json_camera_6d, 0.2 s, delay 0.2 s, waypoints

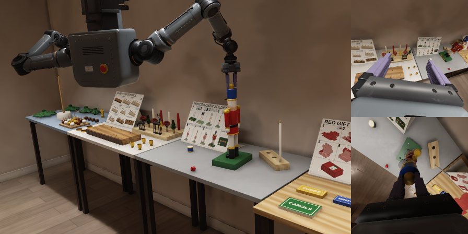R 306 -174 1902, 7 97 23, 100 -8 3, 29. L -553 -409 2302, 85 33 42, 37 19 -91, 94. Base. Camera 1532, -7 -97 -23
{"right": {"position": [0.306, -0.174, 1.902], "rotation": [-0.053, -0.231, 0.972, 0.996, -0.082, 0.035], "gripper": 0.029}, "left": {"position": [-0.553, -0.409, 2.302], "rotation": [0.381, -0.924, -0.038, 0.373, 0.191, -0.908], "gripper": 0.094}, "base": [0.000, 0.000, 0.000]}

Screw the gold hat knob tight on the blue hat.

{"right": {"position": [0.307, -0.175, 1.902], "rotation": [0.720, -0.212, 0.660, 0.690, 0.122, -0.714], "gripper": 0.021}, "left": {"position": [-0.553, -0.408, 2.302], "rotation": [0.381, -0.924, -0.038, 0.373, 0.191, -0.908], "gripper": 0.094}, "base": [0.000, 0.000, 0.000]}
